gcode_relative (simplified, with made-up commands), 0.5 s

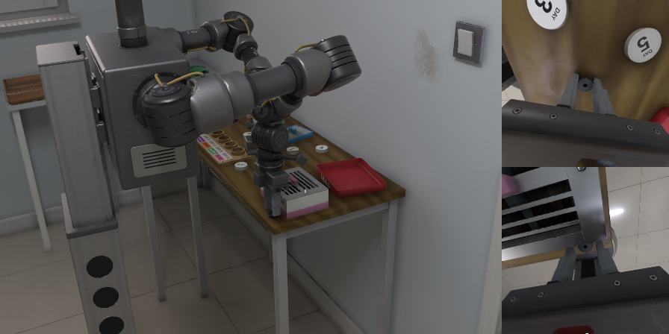R 351 -39 811, -1 0 -100, 8 -100 0, 35. L 423 204 795, 0 0 -100, 99 -14 0, 24. Base. Camera -133 -1324 1592, 29 86 -43, 94 -34 -5

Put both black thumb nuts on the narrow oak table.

T1 G91 G1 X2.0 Y1.0 Z42.4 A0.1 B-0.1 C-2.3 S34.6
T2 G91 G1 X0.0 Y0.0 Z0.0 A0.0 B0.0 C0.0 S20.7
